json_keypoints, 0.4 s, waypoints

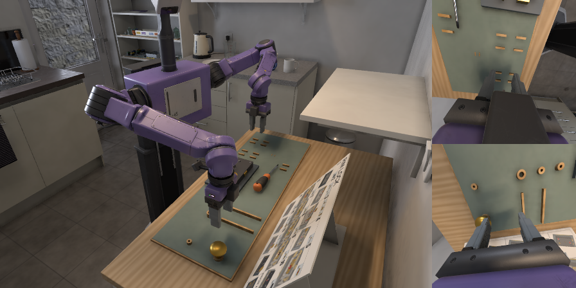R 586 -284 104, -1 1 -100, -20 98 1, 60. L 364 203 117, 0 0 -100, -99 -14 0, 37. Base. Camera 983 -720 679, -59 63 -50, 74 67 -3
{"right": {"points": [586.9, -285.1, 224.5, 594.2, -323.5, 104.1, 577.8, -244.9, 104.8]}, "left": {"points": [363.6, 203.1, 237.0, 335.6, 198.8, 116.9, 392.4, 207.1, 117.0]}, "base": [0.0, 0.0, 0.000]}

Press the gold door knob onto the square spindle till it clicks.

{"right": {"points": [622.3, -342.7, 206.0, 630.1, -381.9, 86.0, 613.8, -303.2, 86.1]}, "left": {"points": [363.9, 203.1, 236.9, 335.7, 198.8, 116.8, 392.5, 207.1, 116.9]}, "base": [0.1, 0.0, 0.000]}
